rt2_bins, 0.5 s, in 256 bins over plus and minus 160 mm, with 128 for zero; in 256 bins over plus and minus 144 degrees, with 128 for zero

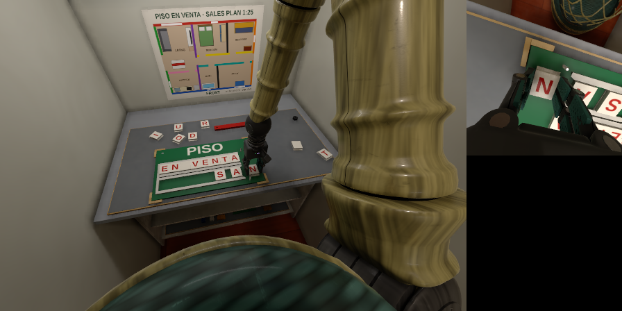R 518 -311 42, 0 -1 -100, 23 97 -1, 44. Head -25 48. Camera 122 -34 648, 61 -28 -74, -42 -91 0

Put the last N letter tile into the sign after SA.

0 129 130 149 128 128 128 164 128 128
